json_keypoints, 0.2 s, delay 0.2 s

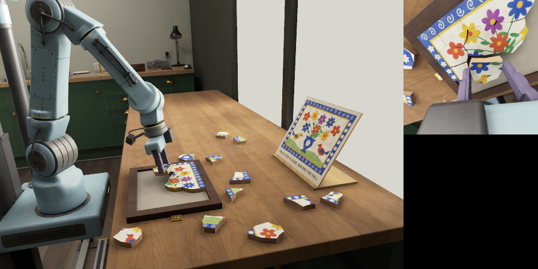R 397 -109 57, 18 -7 -98, -28 -96 2, 51. Base. Camera 358 -933 397, 18 94 -30, 98 -20 -5
{"arm": {"points": [375.6, -101.3, 175.0, 406.7, -75.0, 56.6, 387.0, -143.7, 57.8]}, "base": [0.0, 0.0, 0.000]}

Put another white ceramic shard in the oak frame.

{"arm": {"points": [397.4, -104.7, 170.8, 406.3, -74.9, 50.8, 389.2, -134.9, 50.8]}, "base": [-0.1, 0.0, 0.000]}
